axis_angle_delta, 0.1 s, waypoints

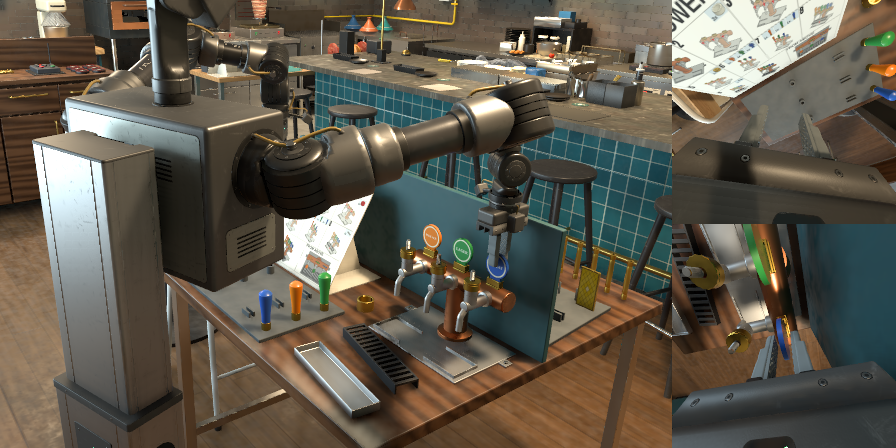R 576 -401 237, 0 0 -100, 95 -30 0, 20. L 610 261 312, 0 0 -100, -86 -51 0, 44. Base. Camera -696 -880 817, 76 54 -36, 59 -81 2

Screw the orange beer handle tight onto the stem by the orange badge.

right position: 0.0 0.0 0.0; rotation: 0.62 -0.77 -0.16 0.2
left position: 0.0 0.0 0.1; rotation: -0.11 -0.10 -0.99 0.5
base: 0.0 0.0 0.0
